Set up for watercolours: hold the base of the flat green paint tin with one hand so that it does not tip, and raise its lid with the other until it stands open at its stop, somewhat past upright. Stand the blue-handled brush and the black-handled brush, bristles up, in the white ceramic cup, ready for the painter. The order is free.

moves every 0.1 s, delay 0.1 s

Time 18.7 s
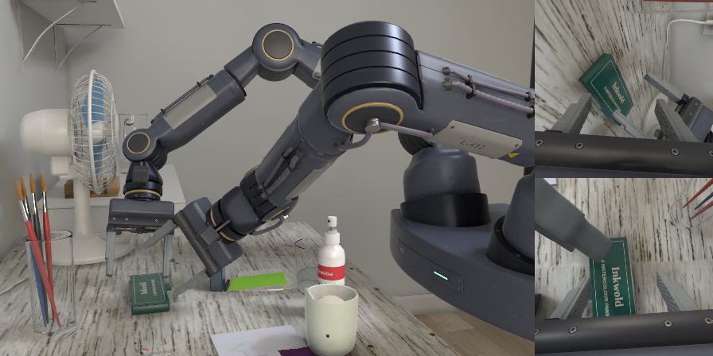C509 R445578478502586450403489477083e506481524 L457572471425560529444420522081e527496392

hold
R502499506 L502500510e496504507
R502499515 L504500521e493505514
R501499528 L505499528e491506520
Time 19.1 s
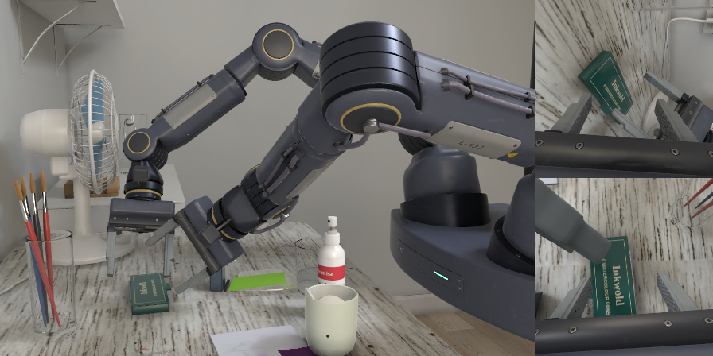C509 R446578479502586450403489477083e506481525 L458572473425560529444420522081e527497392

R501499536 L504498525e492504521
R501499532 L503499516e495503513
R501499522 L502499506e498502506
R501499510 L501499500500500500500e500500500
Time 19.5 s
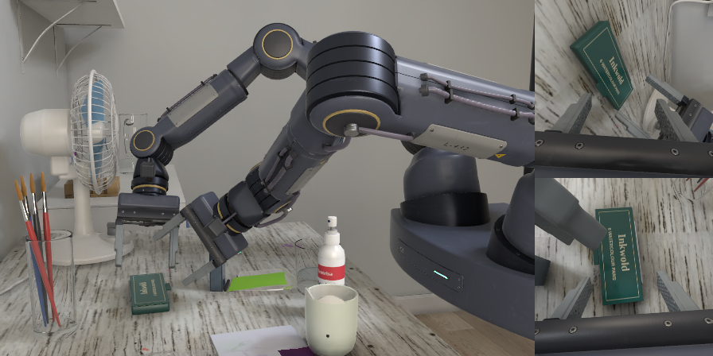C509 R446578492502586449403489478083e507481532 L459572482425560529444420522081e524498400

Le500501500
hold
hold
R503503494 L505499497
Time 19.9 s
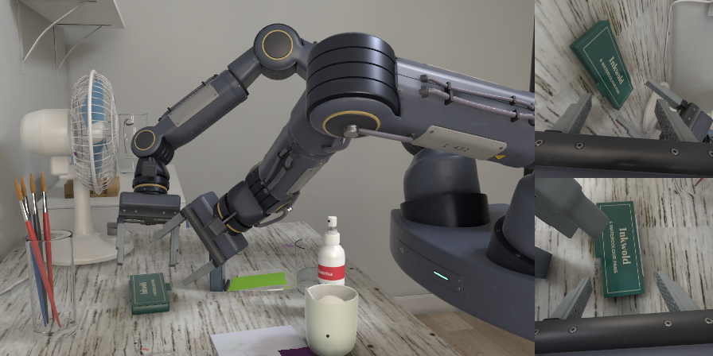C509 R446578493502586449403489477083e507481533 L459572482425560529444420522081e524498400

R504508489 L507499495
R505513487 L506499495
R504515490
R503513493
